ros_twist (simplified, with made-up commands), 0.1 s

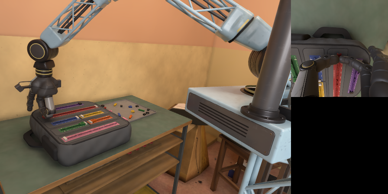R 556 656 819, 9 4 -100, 93 35 10, 0, tips 0 -12 158, 30 95 176, 0 8 160, -30 95 176. Base. Camera -307 629 1184, 85 -44 -30, -43 -90 9

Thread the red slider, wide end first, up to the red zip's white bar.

twist: {linear: {x: 0.018, y: -0.036, z: -0.009}, angular: {x: 0.00, y: 0.00, z: 0.00}}
gripper: {position: 0.000}
thumb: {thumb_x: 0.000, thumb_y: 0.000, thumb_z: 0.000}
index: {index_x: 0.000, index_y: 0.000, index_z: 0.000}
middle: {middle_x: 0.000, middle_y: 0.000, middle_z: 0.000}
ring: {ring_x: 0.000, ring_y: 0.000, ring_z: 0.000}
cmd_vel: {linear: {x: 0.000, y: 0.000}, angular: {z: 0.00}}
